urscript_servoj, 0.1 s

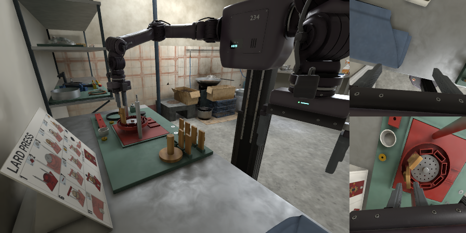R joints 94 52 -113 68 -72 10 3, 551 -411 204, 0 1 -100, -97 -24 0, 24. L joints 112 53 -124 93 -73 12 128, 506 329 265, 0 0 -100, 0 -100 0, 110. Torso joints 864. Base. Camera 869 387 451, -61 -71 -36, -76 65 0
servoj([1.6403, 0.9002, -1.9691, 1.1869, -1.2584, 0.1706, 0.0600]) # right
rq_move(200) # right
servoj([1.9529, 0.9332, -2.1635, 1.6289, -1.2753, 0.2070, 2.2306]) # left
rq_move(0) # left
set_torso([0.864])
set_base([0.000, 0.000, 0.0000])

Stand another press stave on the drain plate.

servoj([1.7319, 0.8189, -2.0137, 1.2277, -1.2952, 0.2160, -0.1101]) # right
servoj([1.9513, 0.9318, -2.1642, 1.6247, -1.2740, 0.2083, 2.2283]) # left
set_base([0.000, 0.000, 0.0003])
